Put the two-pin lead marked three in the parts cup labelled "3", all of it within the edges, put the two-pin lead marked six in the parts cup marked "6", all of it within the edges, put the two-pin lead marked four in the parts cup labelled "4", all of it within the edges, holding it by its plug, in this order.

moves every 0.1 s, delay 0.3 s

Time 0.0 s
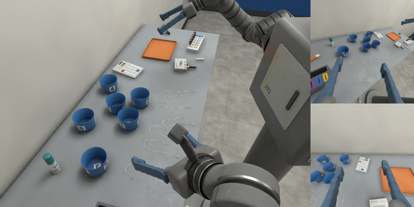C545 R508607483417556508509498600124e624623499 L506614323457557570582494556124e575620218

hold
R498504495500497499500
R494509488499493498495
R489517477498488497500
R484524466496483496489
R481531454495477495500
R479536443493471494494
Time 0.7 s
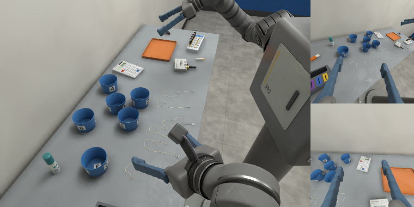C545 R507609481418557505504498600122e624623499 L506614323457557570582494556124e575620218

R480538434492467494500
R483538427491464495492
R487535424492462496500
R491532422494460497490
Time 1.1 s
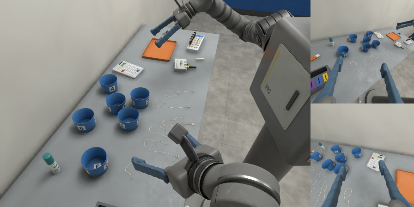C545 R501619466424561481479504598107e620623500 L506614323457557570582494556124e575620218

R496526431498460498500
R501520444502461499500
R506514460505462500490e457459512
R509509475508463502500e459476505
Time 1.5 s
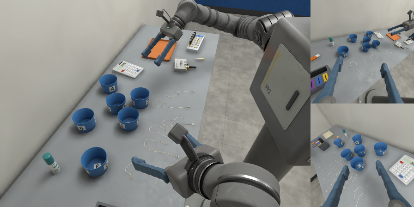C545 R497630441443563447441513580089e610619503 L506614323457557570582494556124e575620218

R511506485511462504491e459493498
R515504489512461505500e458503493
R519504490513460504492e458505491
R524506491513460503500
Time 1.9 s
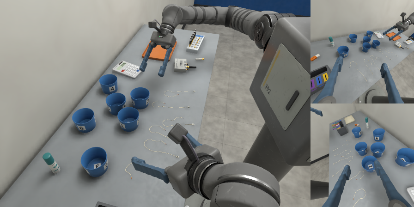C545 R499635428469567432413509549074e596607506 L506614323457557570582494556124e575620218

R529509493513459502494
R534513496512459501500
R538517501511459501493
R542522506509458500500
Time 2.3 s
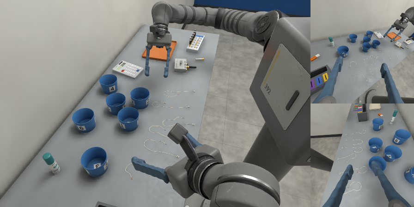C545 R506637425495575434400500508057e583608504 L506614323457557570582494556124e575620218

R545526512508458500493
R548530518506458500500
R551533524503458500495
R553534528501459499500
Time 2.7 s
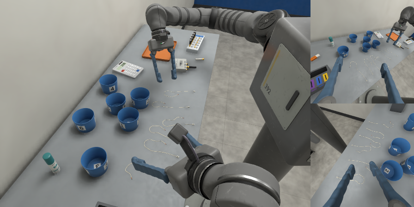C545 R518643426522582448407500462044e575607502 L506614323457557570582494556124e575620218

R552532529499462498500
R548527527497466497500
R541521523496472497500
R532515517497479497500
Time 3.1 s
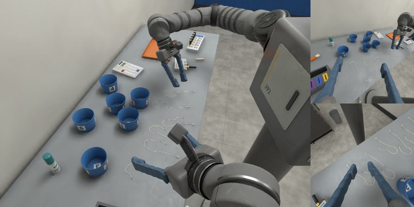C545 R534653434542584466434502425037e575604503 L506614323457557570582494556124e575620218

R522510513498485498500
R513505507
hold
hold
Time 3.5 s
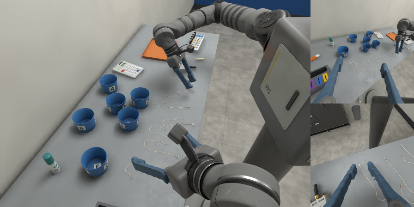C545 R547660441553582477459500409037e580601505 L506614323457557570582494556124e575620218

hold
R499508504505500497487
R498516508509500496480
R498522509511500495500
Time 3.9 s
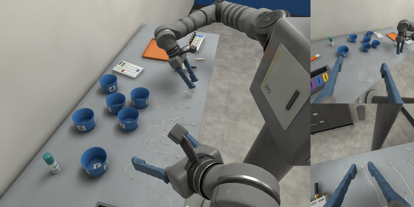C545 R549661442555581479464500407037e581600505 L506614323457557570582494556124e575620218

R498523508511500496500
R499520505
R500516503
hold
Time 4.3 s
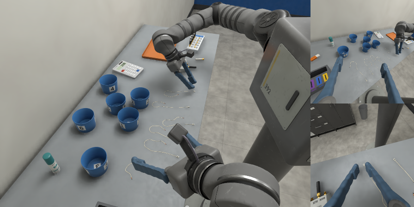C545 R549666444558580486464509407017e578602504 L506614323457557570582494556124e575620218

R500505501
R500503500
hold
hold
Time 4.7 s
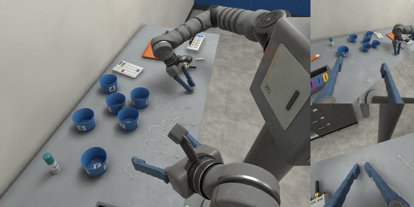C545 R548670445559580490465514408017e575605502 L506614323457557570582494556124e575620218

R503502498
R506502495
R512501491
R517502487
R521502484500499499500
R523502483
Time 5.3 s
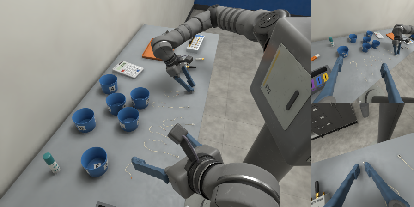C545 R549670445559580490464514408016e576605502 L506614323457557570582494556124e575620218

R526502482
R528501484
R530501486
R529501490
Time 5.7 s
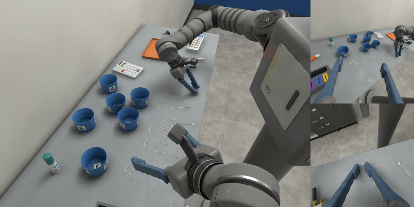C545 R554670441559580490465515408017e577605503 L506614323457557570582494556124e575620218

R524502493
R518501496500501498500
R512497497
R508493498499501499500
